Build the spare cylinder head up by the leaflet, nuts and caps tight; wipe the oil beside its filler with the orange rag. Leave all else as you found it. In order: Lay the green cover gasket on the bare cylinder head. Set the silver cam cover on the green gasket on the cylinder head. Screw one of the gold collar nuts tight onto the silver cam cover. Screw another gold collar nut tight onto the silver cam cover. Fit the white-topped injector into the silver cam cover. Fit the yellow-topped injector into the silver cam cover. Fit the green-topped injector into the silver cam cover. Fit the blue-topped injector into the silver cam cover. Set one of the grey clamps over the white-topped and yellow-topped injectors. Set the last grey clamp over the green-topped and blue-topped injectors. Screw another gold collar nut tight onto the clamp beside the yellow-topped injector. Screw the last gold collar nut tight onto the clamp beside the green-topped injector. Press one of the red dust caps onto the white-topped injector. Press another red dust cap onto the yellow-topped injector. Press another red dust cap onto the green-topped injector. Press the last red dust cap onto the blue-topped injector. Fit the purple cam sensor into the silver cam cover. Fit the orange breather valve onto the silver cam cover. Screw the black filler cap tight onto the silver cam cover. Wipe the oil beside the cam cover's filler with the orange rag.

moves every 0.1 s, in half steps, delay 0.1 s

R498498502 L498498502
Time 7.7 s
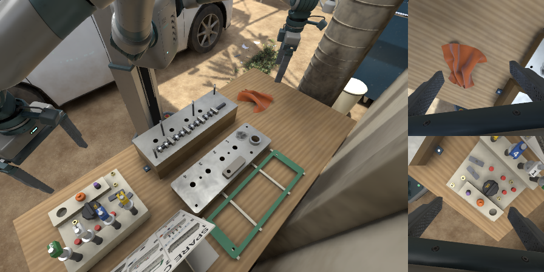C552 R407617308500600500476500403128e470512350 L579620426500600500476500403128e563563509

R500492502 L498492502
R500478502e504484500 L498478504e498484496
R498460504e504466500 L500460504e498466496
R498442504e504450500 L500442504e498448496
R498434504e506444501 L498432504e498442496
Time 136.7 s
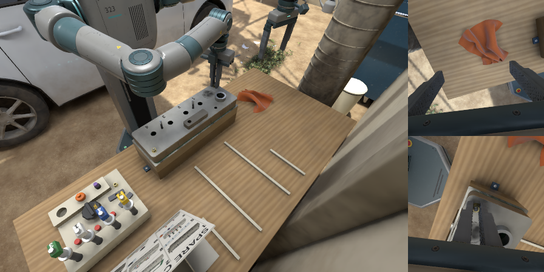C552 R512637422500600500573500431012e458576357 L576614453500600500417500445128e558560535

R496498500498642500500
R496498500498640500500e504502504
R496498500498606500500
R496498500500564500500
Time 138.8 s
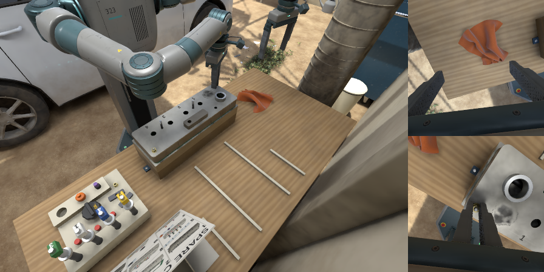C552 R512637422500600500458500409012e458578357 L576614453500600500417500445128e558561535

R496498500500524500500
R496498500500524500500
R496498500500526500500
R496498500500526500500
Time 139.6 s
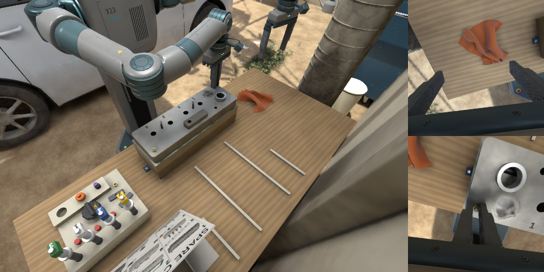C552 R512637422500600501435500424012e458579357 L576614453500600500417500445128e558561535

R496498500498526500500
R496498500498526500500
R496498500500526500500
R498498500500526500500
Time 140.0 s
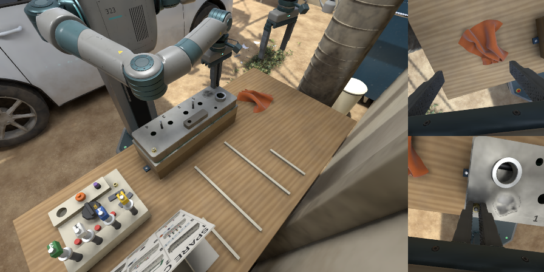C552 R512637422500600500426500433012e458579357 L576614453500600500417500445128e558561535

R498498500500526500500
R498498500500520500500
hold
hold
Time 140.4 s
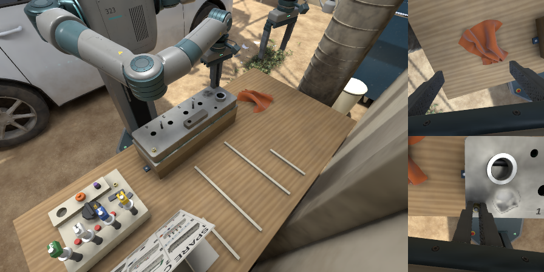C552 R512637422500600500418500442012e458580357 L576614453500600500417500445128e558561535

hold
hold
R496498500500504500511
hold
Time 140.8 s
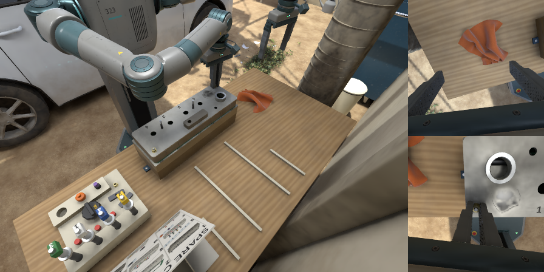C552 R512637422500600500418500443021e458580357 L576614453500600500417500445128e558561535

hold
hold
R498478500
R498446500e507454505
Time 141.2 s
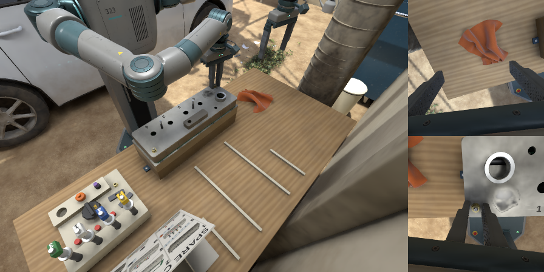C552 R512637422500600501417500444023e458580357 L576614453500600500417500445128e558561535

R491420489498498500500e499420492
R479414471e485414476
R459430439e462436449
R437456402502498500500 Le500502496
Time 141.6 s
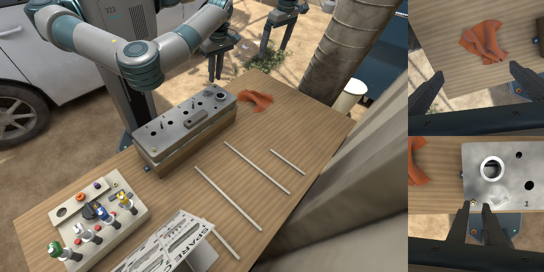C552 R510624418500600499417500444023e456568353 L576614453500600500417500445128e558560535

R420476374502496500500e403490396
R412490359e390504393
R408492354500494502503
R408492354
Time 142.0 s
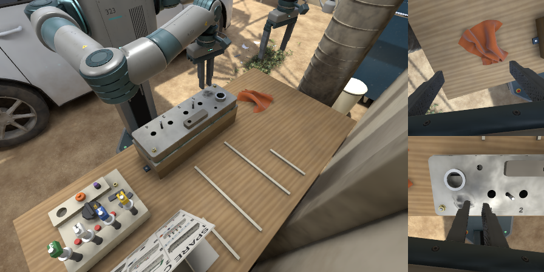C552 R497621397501600501419501442026e439567336 L576614452500600500417500445128e558561535

R406496356500494502500
R408494354
R408496354500494502500
R408494354
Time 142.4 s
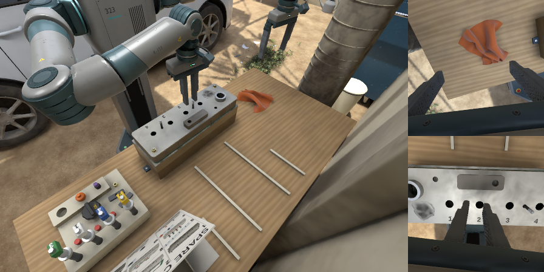C552 R483621373500600501420501440026e417568321 L576614453500600500417500445128e558560535

R408494354498494502503
R408494354498496500500e356502457
R408494354498496500500e363496468
R408494354500496500500
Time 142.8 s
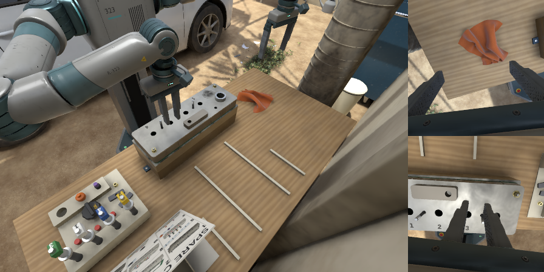C552 R469620349500600500422500437029e393569313 L576614453500600500417500445128e558560535

R408494354500494500500
R408494354
R408496354498496500503
R408496356498496502500
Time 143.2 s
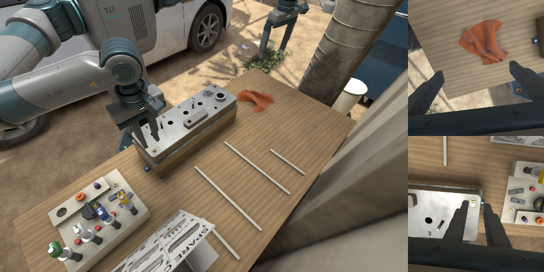C552 R455619325500600501424501435032e372569311 L576614453500600500417500445128e558560535

R408494356498496502500
R408494354498494502500e421496505
R408494354e431496508
R408494354498494500500e441492509
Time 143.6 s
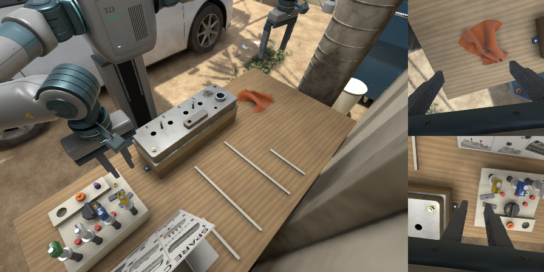C552 R440619301500600501426500433032e358569312 L576614453500600500417500445128e558560535

R410496355e455496507
R412494355498496500500e469492506
R422510374498496500500
R442538409
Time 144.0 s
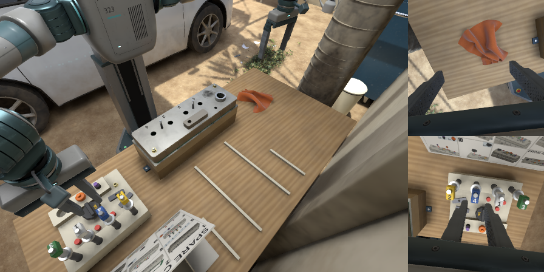C552 R426619277500600501427501431032e351568313 L576614453500600500417500445128e558560535

R464550445
R483540474
hold
hold
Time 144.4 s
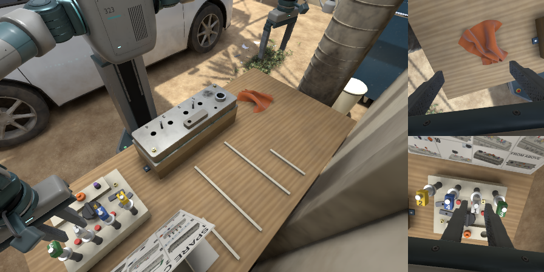C552 R422625270500600501428500431032e349571313 L576614453500600500417500445128e558560535

hold
hold
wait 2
R502498504
hold
